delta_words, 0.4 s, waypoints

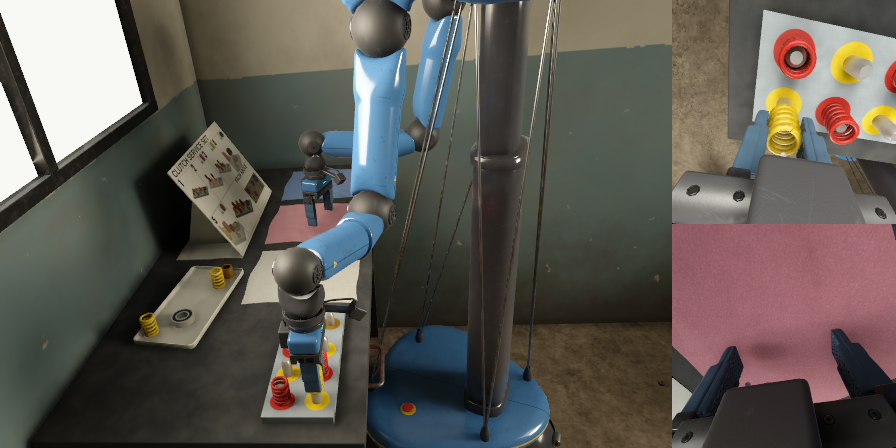R -114 715 1392, 0 100 0, 45 0 90, 94. L -102 669 682, 0 100 0, 8 0 100, 33. Base. Camera 1545, -5 48 88, 100 9 0

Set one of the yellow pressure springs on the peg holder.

R right 0 L down 10 tipaway 0 close 6 B500500500
